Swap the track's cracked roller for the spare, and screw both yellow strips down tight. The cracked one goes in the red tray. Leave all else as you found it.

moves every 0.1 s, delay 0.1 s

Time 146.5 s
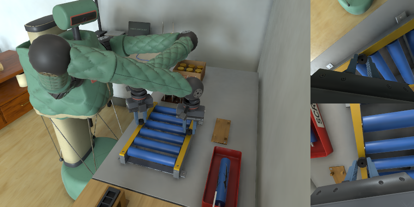C533 R532671452500600500409500542028e425559417 L479672472500600500598500519027e540617582

R499499501500546500500 L500499501500547500500
R499499501499524500500 L500499501500524500500
L500499500500507500500
hold
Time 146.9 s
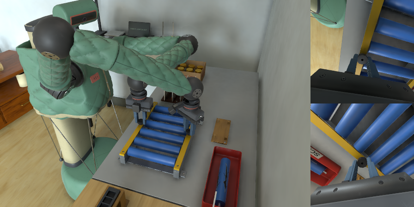C533 R532671453500600500441500581028e426553423 L479672472500600500595500468027e540620581

R500499501500500500500
hold
hold
R500499501500500500511 L500499501500500500512
hold
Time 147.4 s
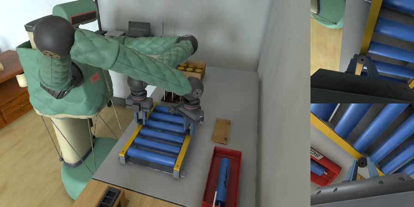C533 R532671453500600500442500581028e426553423 L479672472500600500594500467027e540620581

hold
hold
R499498502500487500500e504514490 L499498501500487500500
R499498502500465500500 L499498501500465500500
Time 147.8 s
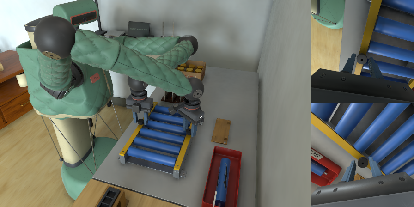C533 R533672452500600500442500581039e426553423 L480672472500600501594500467039e540620581

R499499501500448500500e501531475 L499498501500449500500
R499498501500442500500 L500498501500442500500e499489502
R499499501500441500500 L500498502500441500500
R499498502500442499500e502529480 L500498502500441500500
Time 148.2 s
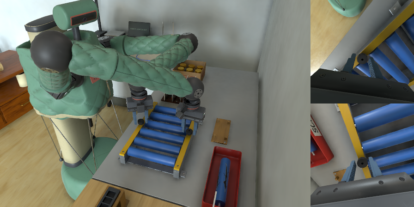C533 R533672452499600500405499531039e424562414 L480672472500600500596500528039e540616582

R500498502500442499500 L499499502500442500500
R499498501500441500500e503528483 L499499501500441500500
R500499501500441500500 L499499501500441500500
R499499501500441500500e504526486 L500498501500441500500e496485500
